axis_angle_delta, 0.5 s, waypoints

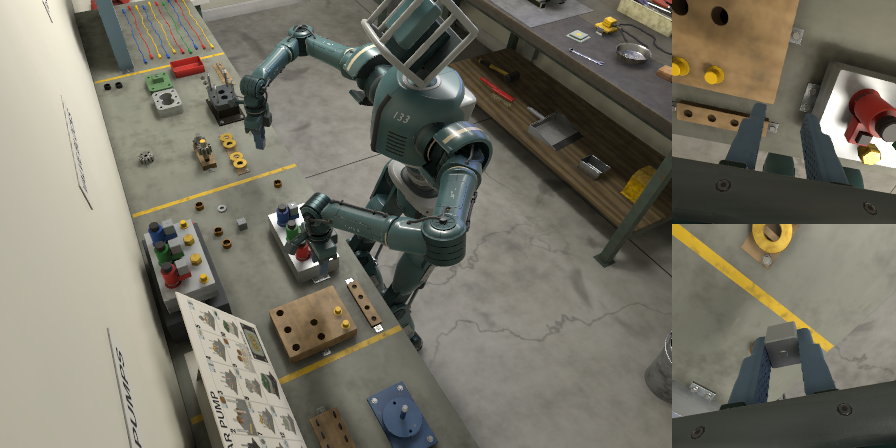R 385 -343 135, 0 0 -100, -62 -79 0, 25. L 424 205 145, 0 0 -100, 1 -100 0, 33. Base. Camera 726 898 1160, -30 -59 -75, -90 44 1

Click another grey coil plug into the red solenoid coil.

right position: 0.4 16.1 2.5; rotation: -0.01 -0.02 1.00 12.0; gripper: 0.0
left position: -0.7 12.9 -5.7; rotation: 0.86 0.49 0.12 0.3
base: 0.0 0.0 0.0
